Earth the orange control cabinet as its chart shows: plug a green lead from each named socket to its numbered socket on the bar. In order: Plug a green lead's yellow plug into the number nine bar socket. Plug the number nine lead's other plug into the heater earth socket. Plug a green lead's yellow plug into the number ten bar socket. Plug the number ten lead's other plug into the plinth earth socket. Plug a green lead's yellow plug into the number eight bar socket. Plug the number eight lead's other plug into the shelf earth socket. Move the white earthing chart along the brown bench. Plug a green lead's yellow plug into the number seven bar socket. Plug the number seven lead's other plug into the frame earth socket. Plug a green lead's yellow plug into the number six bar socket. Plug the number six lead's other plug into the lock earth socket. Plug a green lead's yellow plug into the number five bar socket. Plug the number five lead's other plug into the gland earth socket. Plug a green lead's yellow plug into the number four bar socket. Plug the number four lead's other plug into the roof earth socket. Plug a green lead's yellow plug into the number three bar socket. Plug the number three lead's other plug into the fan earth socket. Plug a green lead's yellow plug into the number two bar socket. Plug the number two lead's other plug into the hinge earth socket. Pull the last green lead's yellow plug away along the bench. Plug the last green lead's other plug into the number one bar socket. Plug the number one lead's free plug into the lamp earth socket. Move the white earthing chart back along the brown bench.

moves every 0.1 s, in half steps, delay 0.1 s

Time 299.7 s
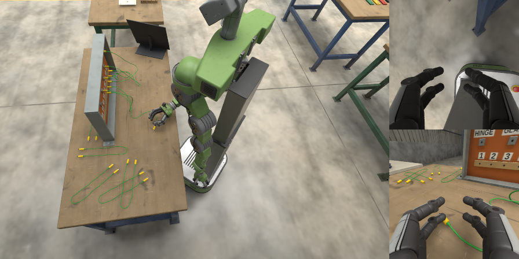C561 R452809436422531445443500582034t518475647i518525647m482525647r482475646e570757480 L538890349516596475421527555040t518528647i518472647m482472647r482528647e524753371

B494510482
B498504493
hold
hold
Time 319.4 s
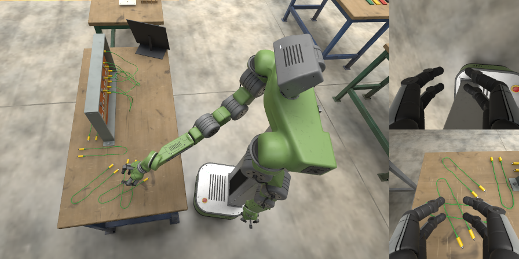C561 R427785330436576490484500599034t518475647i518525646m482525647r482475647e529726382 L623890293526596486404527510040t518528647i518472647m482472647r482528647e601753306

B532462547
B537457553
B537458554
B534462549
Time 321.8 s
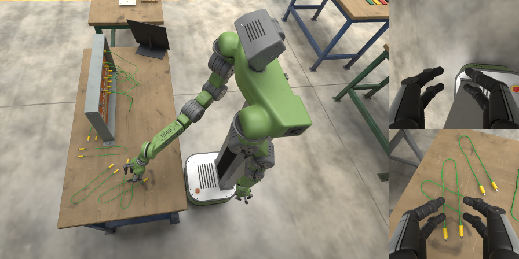C561 R433800341455586474450500587034t518475647i518525646m482525647r482475647e516736410 L617890329528596492405527488040t518528647i518472647m482472647r482528647e593753335

R531530540505492491500
R515514522
hold
hold
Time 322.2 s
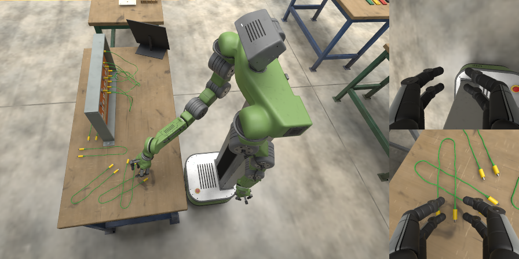C561 R438804346460588474447500585034t518475647i518525646m482525647r482475647e519738414 L617890329528596492405527488040t518528647i518472647m482472647r482528647e593753335

hold
R500514502502502498500t500505500i500496500m500495500r500505500
R500528504
R498536504500504500500t500505500i500496500m500495500r500505500
R498540502500504500500t500502499i500497499m500497499r500504499
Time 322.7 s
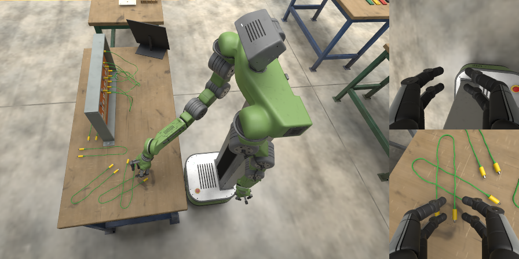C561 R437808347460588476448500585026t518480647i518522646m482521647r482479647e518738413 L617890329528596492405527488040t518528647i518472647m482472647r482528647e593753335

R500540502t500506498i500492498m500491497r500509497
R500532502t500501500i500499500m500499500r500502500
R500522502t500504499i500495499m500495499r500505498
R500514502t500497501i500502501m500504501r500496501
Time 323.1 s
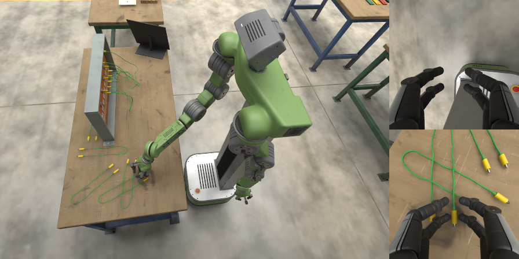C561 R437815347460589477449500586018t518483646i518517645m482516645r482484646e517740412 L617890329528596492405527488040t518528647i518472647m482472647r482528647e593753335

R501508504i500502501m500503501
hold
Rr500497502
Rm500503501
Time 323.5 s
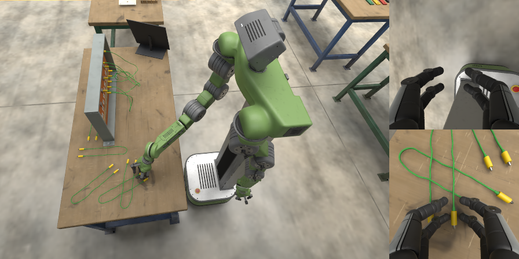C561 R437817347460589477449500586021t518481646i518519646m482518646r482482646e517740412 L617890329528596492405527488040t518528647i518472647m482472647r482528647e593753335

Rm500497500r500503500
Rm500493497r500503500
Rm500493498r500507498
Rm500493497
Rm500493497
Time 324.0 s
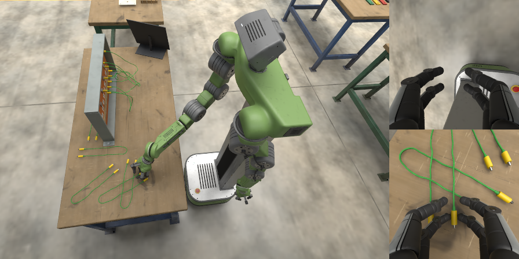C561 R437817347460589477449500586022t518481646i518519646m482512644r482486645e517740412 L617890329528596492405527488040t518528647i518472647m482472647r482528647e593753335

hold
hold
Rm500496498
hold
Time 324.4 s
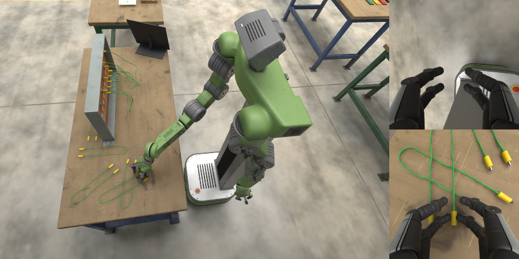C561 R437817347460589477449500586022t518481646i518519646m482511643r482486645e517740412 L617890329528596492405527488040t518528647i518472647m482472647r482528647e593753335

hold
R511490509500486500500m500496499
R524480517500468500500
R535476528500450500500r500504498
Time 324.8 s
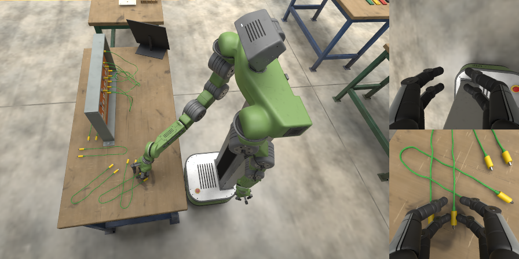C561 R439816348462589474443500582022t518481646i518519646m482511643r482486645e519741415 L617890329528596492405527488040t518528647i518472647m482472647r482528647e593753335

R540480539498438500500
R539488547498432498500
R536494549500432498500
R530498552500432498500
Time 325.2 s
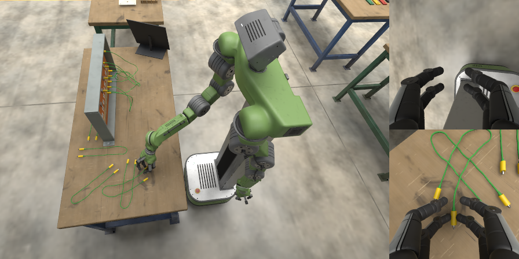C561 R447812356477589460413500550022t518481646i518519646m482511644r482486645e524742425 L617890329528596492405527488040t518528647i518472647m482472647r482528647e593753335

R525500556498430498500
R523500559498430498500
R518500563500430498500
R512498566500430498500
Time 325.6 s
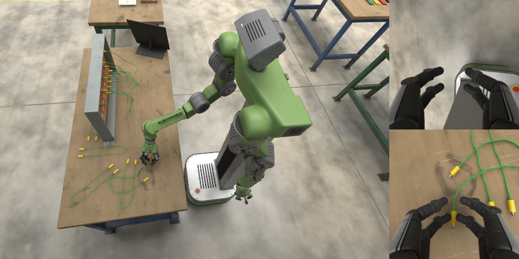C561 R454812367499588453400500502022t518481646i518519646m482511644r482486645e522742428 L617890329528596492405527488040t518528647i518472647m482472647r482528647e593753335

R506498569500430498500
R499500572500432498500
R493500574500430498500
R487498575500430498500
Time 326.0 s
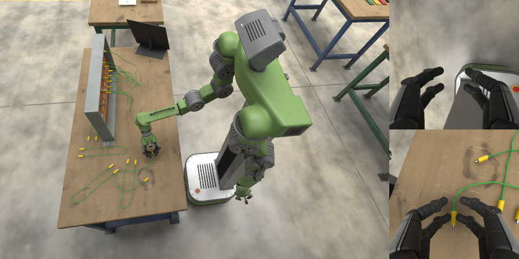C561 R455812382522588459412500453022t518481646i518519646m482511644r482486645e512740429 L617890329528596492405527488040t518528647i518472647m482472647r482528647e593753335

R481498574500432500500
R473506571502436500500
R470512565502440500500
R474516551502454500500
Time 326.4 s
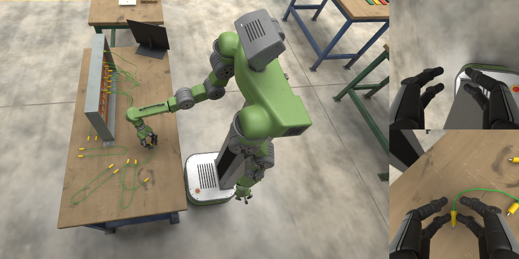C561 R450814399540588475448500415022t518481646i518519646m482510644r482486645e497735429 L617890329528596492405527488040t518528647i518472647m482472647r482528647e593753335

R480520534502468500500
R490514519502482500500
hold
hold
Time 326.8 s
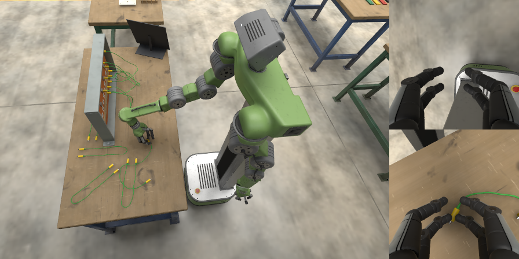C561 R447816403544588482462500407022t518481646i518519646m482509643r482488644e491734428 L617890329528596492405527488040t518528647i518472647m482472647r482528647e592753335

hold
hold
Rm500499500r500501500
Rm500501500r500499500
